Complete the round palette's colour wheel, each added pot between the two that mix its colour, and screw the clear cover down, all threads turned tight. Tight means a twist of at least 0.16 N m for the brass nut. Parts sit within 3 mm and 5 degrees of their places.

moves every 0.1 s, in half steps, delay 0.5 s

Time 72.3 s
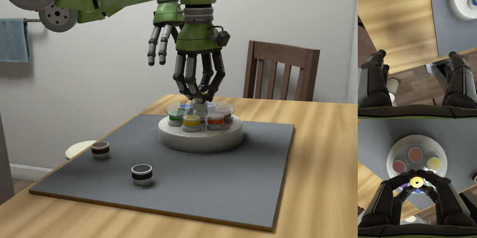C517 R510553451500600500413500450000t519490646i518506647m482510646r482493648e434494436 L495544520506599485443491419126t518574647i518426647m482426647r482574647e420511519

R498496498500608500500
R498496496500608498500
R498496496500610500500
R498496498500610500500
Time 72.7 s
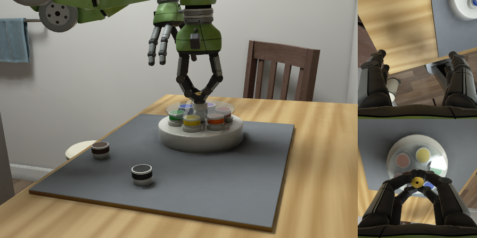C517 R510553452500600500402500520000t519495645i518506646m482503645r482497645e434492436 L495544520506599485443491419126t518574647i518426647m482426647r482574647e420511519

R498496498500610500500
R496496498500610498500
R496496498500610500500e502492500
R496496498502608500500
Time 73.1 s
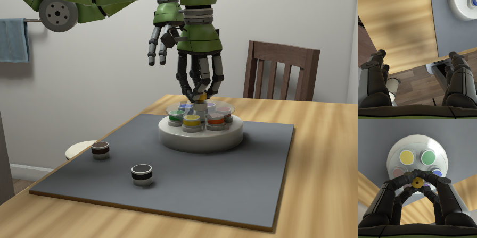C517 R510553452500600500444500583000t519497644i518503644m482503645r482497644e434490436 L495544520506599485443491419126t518574647i518426647m482426647r482574647e420511519

R496496498502608500500
R496496498500610500500
R496496498500610500500
R496496498500610500500
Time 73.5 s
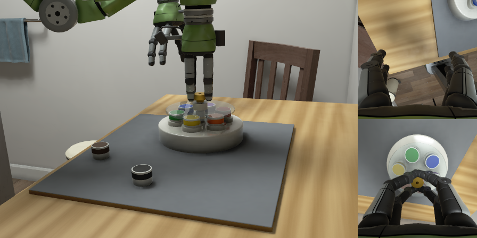C517 R510553452500600500529500596000t519497644i518504644m482503645r482498644e434486436 L495544520506599485443491419126t518574647i518426647m482426647r482574647e420511519

R496496498500610500500
R496496498500610500500
R496496498500608500500
R496496498500608500500
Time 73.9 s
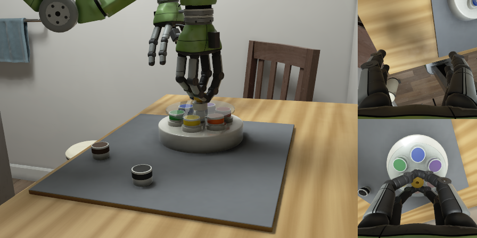C517 R510553451500600500588500548000t519497644i518503644m482503645r482497644e434484436 L495544520506599485443491419126t518574647i518426647m482426647r482574647e420511519

R498496498500610498500
R498496498500610498500
R496496498502610498500
R496496498502608500500
